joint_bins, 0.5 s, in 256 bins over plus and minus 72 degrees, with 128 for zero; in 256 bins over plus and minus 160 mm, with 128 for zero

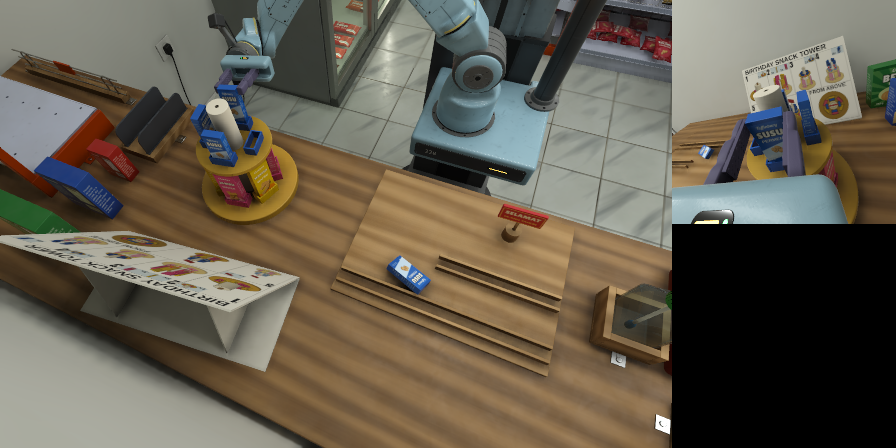R joints 79 37 15 104 71 98 12, 434 -444 1079, 98 15 15, 16 -98 -9, 38. Torso joints 457. Base. Camera 887 39 1604, -42 -25 -87, -40 92 -7

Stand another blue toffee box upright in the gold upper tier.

123 125 123 128 127 117 131 103 128 128 128 128
